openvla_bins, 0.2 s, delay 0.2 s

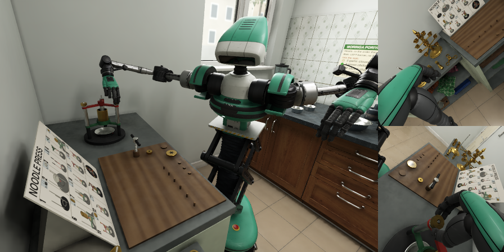R -408 -138 1048, -5 92 39, 52 36 -77, 24, tips 15 26 124, 24 66 125, 7 65 124, -10 40 65, -21 39 59. L 435 17 571, -5 92 39, 90 -12 42, 96, tips 15 12 123, 21 -106 124, 4 -106 125, -13 -107 122, -28 -104 102. Base. Camera 539, 5 -92 -39

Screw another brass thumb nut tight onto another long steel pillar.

128 128 129 123 197 158 19 129 131 127 128 125 127 128 125 127 128 128 126 128 128 126 128 128 128 128 128 128 255 128 128 128 128 128 128 128 128 128 128 128 128 128 128 128 128 128 128
